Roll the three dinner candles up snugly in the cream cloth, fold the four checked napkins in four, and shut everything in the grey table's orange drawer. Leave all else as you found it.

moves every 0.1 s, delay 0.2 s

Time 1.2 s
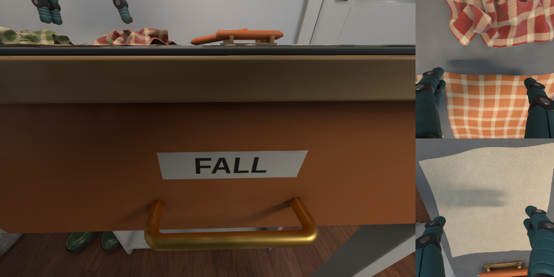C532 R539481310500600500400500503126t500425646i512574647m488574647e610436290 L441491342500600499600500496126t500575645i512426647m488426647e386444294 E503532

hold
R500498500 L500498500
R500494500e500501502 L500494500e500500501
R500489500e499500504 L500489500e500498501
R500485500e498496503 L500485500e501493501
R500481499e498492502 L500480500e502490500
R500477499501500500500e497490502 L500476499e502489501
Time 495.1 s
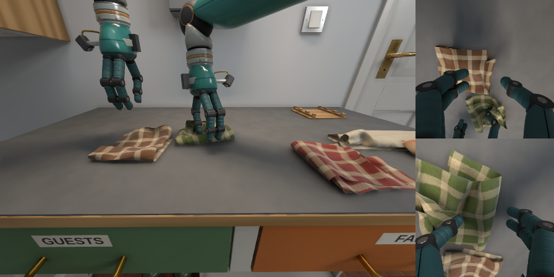C525 R497532338509598482542480412072t500454646i512543647m488544647e553460306 L452514345500600500503500600052t500535646i512466647m488466646e398450293 E500525

R505502490t500502500
R505502490499502500500t500503499
R505501490t500504499
R505501490499502499500t500504500
R505501490t500504500
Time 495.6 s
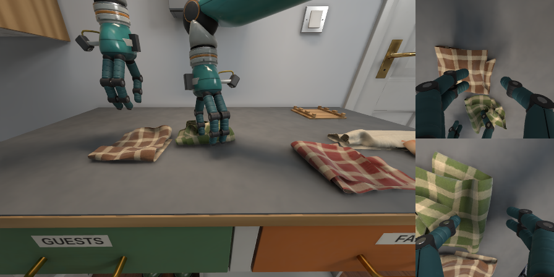C525 R499532333508598482540480410075t500451646i512543647m488544647e558459306 L452514345500600500503500600052t500535646i512466647m488466646e398450293 E500525

R505501490499502500500e508496500
R505501490t500503500
R504501490499501500500
R504500491499502499500
R504500491
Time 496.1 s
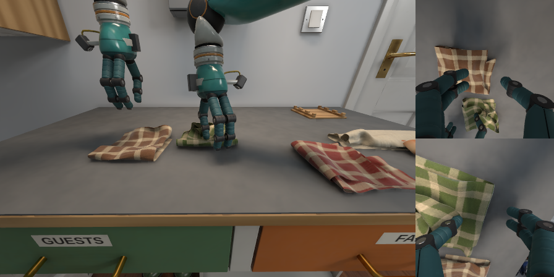C525 R502532328507598481537480409072t500455645i512543647m488544647e563457306 L452514345500600500503500600052t500535646i512466647m488466646e398450293 E500525

R505501491500501500500
R505501491500502500500
R503500493
R502500495
R502501497t500501501
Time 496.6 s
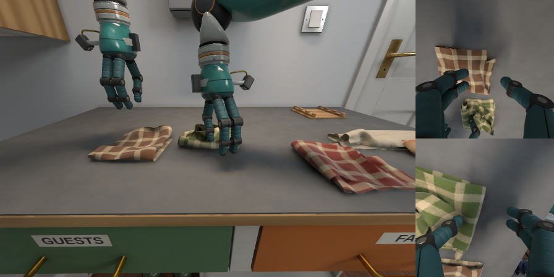C525 R504532324507598481535480408071t500456645i512543647m488544647e568457305 L452514345500600500503500600052t500535646i512466647m488466646e398450293 E500525

hold
Rt500500501
hold
R500501500 L501500500500499500500t500496500i500503500m500503500
R500497500 L504500499500496500500t500495499
R501492500 L508500498500492500500t500497500m500502500
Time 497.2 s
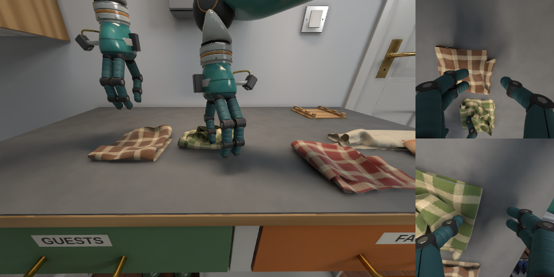C525 R505532322507598481534480408071t500455646i512543647m488544647e569456305 L452514345500600500503500600052t500535646i512466647m488466646e398450293 E500525

R501488500t500500499 L512500497500489500500t500495499i500504499m500504499
R502486500t500502499i500497500m500497500 L515500497500487500500t500489497i500509498m500509498
R506486499501502501500t500504499i500495500m500495500 L516501496500485500500t500501500i500501500m500501500
R511486499504504501500t500505500m500495500e515486496 L517501496500485500500i500498501
R518486497506507501500t500506500i500496500m500496500e524483493 L519501496500485499500
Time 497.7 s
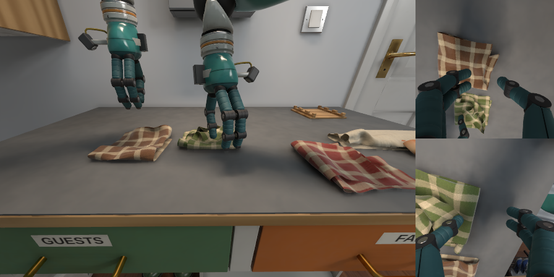C525 R505527322507598481534479408070t500456646i512543647m488543647e570454305 L457514344500600500487500599038t500527644i512472646m488472646e401450295 E500525

R524486496508510501500t500502500i500498500m500498500e532485490 L519500495500485499500t500498501i500503501m500502501
R529487495509513502500e538485486 L520501494500485500500t500495499i500504499m500503500
R532487495509514502500 L521501494500485500500t500498500i500503500m500502500
R532490495507515501500 L524503494500486500500t500495499i500505499m500504499
R529493496505515501500t500502500i500498500m500498500 L525503493500486500500t500488497i500510498m500510498
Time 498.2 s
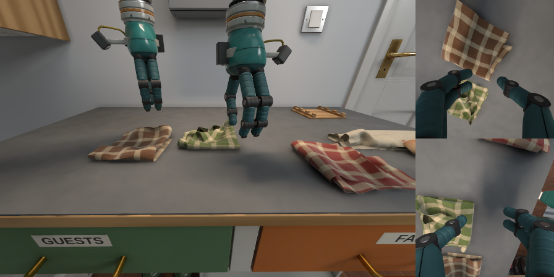C525 R516520320503600492520492402060t500461645i512538647m488538647e584446300 L467514341500600500459500591038t500528645i512473647m488472647e406450298 E500525

R526494496503514501500t500504500i500497500m500497500 L526503493500485500500t500499500i500502500m500501500
R524495495501514501500t500502500i500498500m500498500 L526503492500485500500t500504501i500497501
R523496495500515501500 L526504492500486499500t500506502
R524496494499516500500t500499500e519494485 L526505492500487499500
R524496493499516500500e518493484 L525505493500487500500e520498505
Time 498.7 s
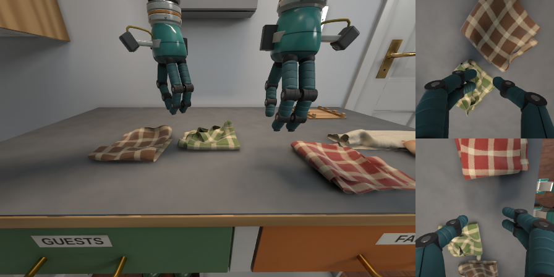C525 R531516318499600501492501400055t500464645i512536647m488536647e601443291 L481516337500600500436500577029t500523644i512478646m488477646e416451301 E500525

R524497494500516500500 L524505493500487500500t500498500i500502500m500502500
R523497494500516499500 L524505493500488500500t500497499i500503499
R521498494499516499500 L522508494500489500500t500499500i500502500
R519498495499515500500 L521508495500490500500t500497500i500503500
R517498495500513500500 L520509494500490499500t500500501i500500501
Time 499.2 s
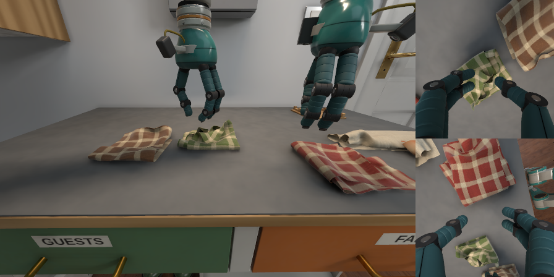C525 R544514315499600501463500407056t500463645i512536647m488536647e611440282 L495519333500600500419500559031t500524645i512477647m488476646e426451304 E500525

R514498495500510499500 L517508495500491499500i500499500
R510499497500508499500 L512506497500493500500t500501500
R505500498 L507504498
R502500499
hold
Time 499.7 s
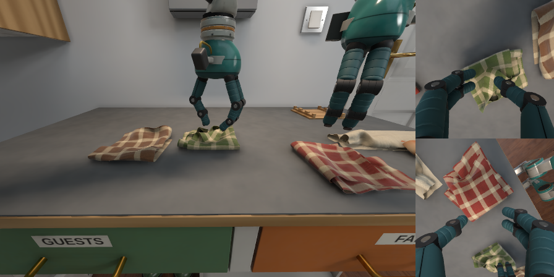C525 R552513312500600500443500418056t500463645i512536647m488536647e617440276 L504523330500600500410500544029t500524646i512477647m488477646e434454305 E500525

L500500500
Lt500497500i500503500m500502500
L501504500499499500500t500496499i500503499
L501508500497498500500t500498500i500502500
L502512500495497500500t500496499i500503499m500502500
L502514500495497500500t500491497i500507498m500506498
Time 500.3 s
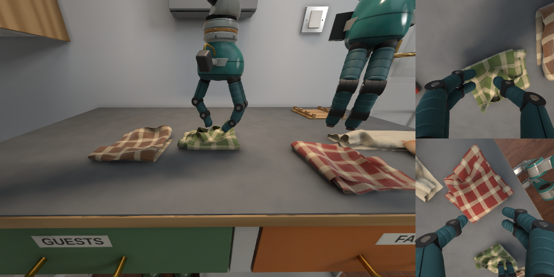C525 R553513312500600500442501418056t500463645i512536647m488536647e618440275 L505523330500600500410500543027t500522645i512478646m488478646e435454305 E500525

L502514500496497501500t500499500i500501500m500501500
L501512500497498501500t500504501i500498501m500499501
L501509500498499500500
L500508500t500503501m500499501
L500507500
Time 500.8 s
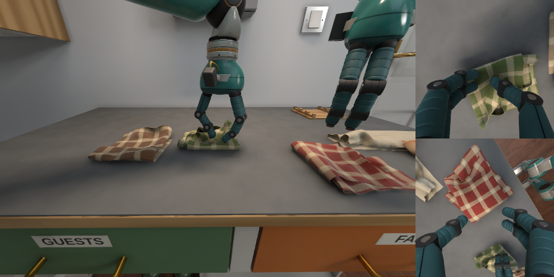C525 R553513312500600500442501418056t500463645i512536647m488536647e618440275 L506531330499600491408503538020t500518644i512482646m488481646e439459306 E500525

L500506500
L500505500
L499504500500501500500t500503500i500497500m500497500
L498503502500505500500
L498502504500510501500t500505500i500496500m500496500
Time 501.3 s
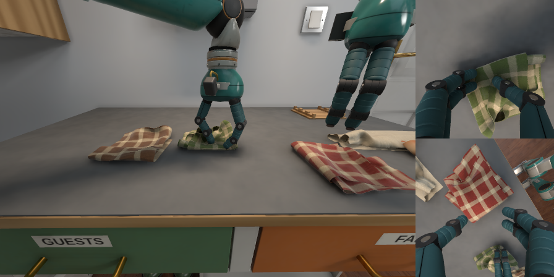C525 R553513312500600500442501418056t500463645i512536647m488536647e618440275 L506534330500600491408503538024t500521645i512479646m488480647e439461306 E500525

L497502504501512501500t500506501i500495501m500494500
L497502504501511501500t500507501i500495500m500493500
L497502504500509500500t500508501i500495500m500492500
L497502504500507500500t500509501i500495500m500492501
L497502504500506500500t500510500i500494500m500491500
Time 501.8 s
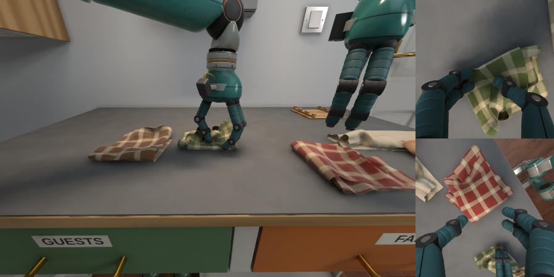C525 R553513312500600500442501418056t500463645i512536647m488536647e618440276 L505534331498600491414503550032t500524645i512474647m488476646e440462306 E500525

L497502504500506501500t500511500i500494500m500491500
L498502504500505501500t500511500i500494500m500491500
L498502504501505500500t500511500i500493500m500490500
L498502504501505500500t500509500
L498502503500504500500t500509500i500494500m500490500
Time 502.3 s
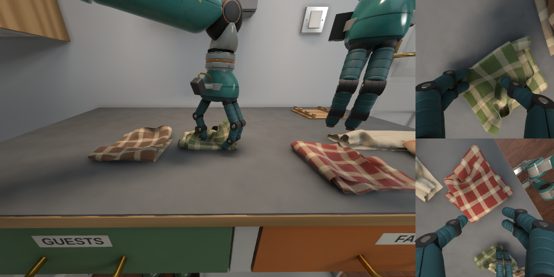C525 R553513312500600500442501418056t500463645i512536647m488536647e618440276 L504534333496600491421502561054t500536645i512465646m488466646e440462306 E500525

L498501503500504500500t500506501m500491501
L498501503500504501500t500505500i500497500m500494501
L498501503500503501500t500501500i500499500m500498501
L498502503500503500500t500499500i500499500m500498500
L498502503500503500500
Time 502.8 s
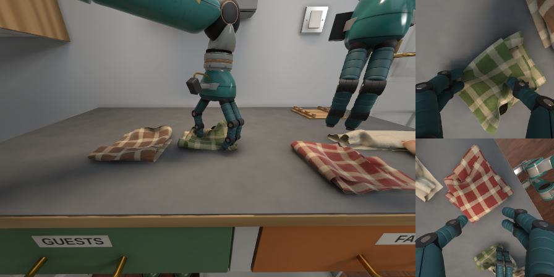C525 R553513312500600500442501418056t500463645i512536647m488536647e618440275 L503534335495600492426502567072t500546645i512457646m488458646e440462306 E500525

L498501504t500501500i500497500m500496500
L498502504501502501500t500502501m500496501
L498502504501503500500t500504501i500497501m500496501
L498501503500503500500t500507500i500495500m500494500
L498502503500502500500t500506500i500496500m500495500
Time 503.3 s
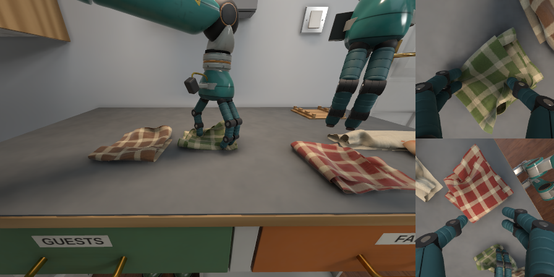C525 R553513312500600500442501418056t500463645i512536647m488536647e618440276 L502534337495600493429501571075t500546645i512454646m488453646e440462306 E500525

L498502503500502500500t500509500i500494500m500493500
L498502503500502500500t500508500i500494500m500493500
L498502503t500508499
L499502501
hold
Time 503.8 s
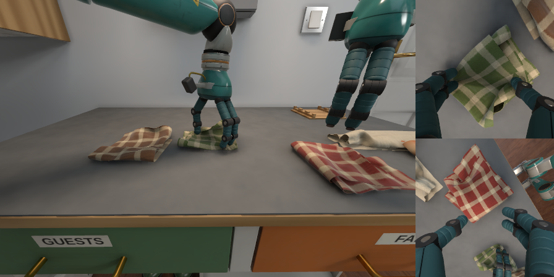C525 R553513312500600500442501418056t500463645i512536647m488536647e618440276 L501534338495600494432501573090t500554646i512447647m488447647e440462306 E500525

Lt500501500i500500499m500498500
Lt500499500i500501500m500499500
Lt500497500i500499500m500498500
L500502501500502501500i500500501m500499500
L500502502500503501500
L500502503500504500500t500502501i500499500m500498500
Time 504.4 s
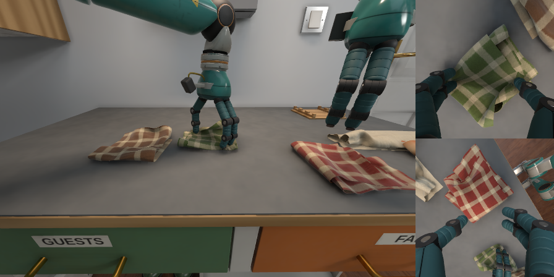C525 R553513312500600500442501418056t500463645i512536647m488536647e618440275 L501534339495600493432501574095t500557645i512445646m488445647e440462306 E500525

L500502504500505500500t500502501m500499500
L499501504500505500500t500507500i500495500m500495500
L499502504500505500500t500505500i500499500m500499500
L499502505500504500500t500509500i500493500m500493500
L500502505500504500500i500498500m500497500
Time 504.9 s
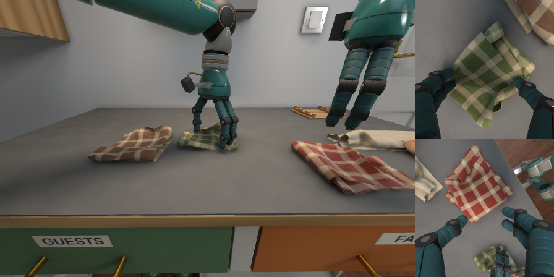C525 R553513312500600500442501418056t500463645i512536647m488536647e618440276 L501534340494600494438501578099t500558646i512442647m488442646e441462306 E500525

L499502505500504500500t500510499i500492500m500490500
L499501504500504500500t500506499i500497500m500495500
L500501504500503500500t500508498i500492499m500489499
L500501503500503500500t500501500i500497500m500494499
L500501503500503500500t500502500i500492499m500490498
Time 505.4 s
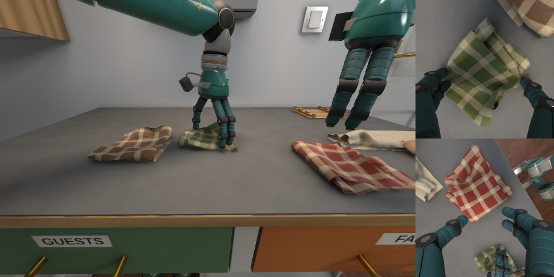C525 R553513312500600500442501418056t500463645i512536647m488536647e618440276 L500535343493600494444501583119t500569645i512433646m488434647e442462306 E500525

L500500504500503500500t500500501m500493499
L500500503
Lt500499501i500499501
L500498501t500497500i500507501m500507501
L500494501t500497500m500508501
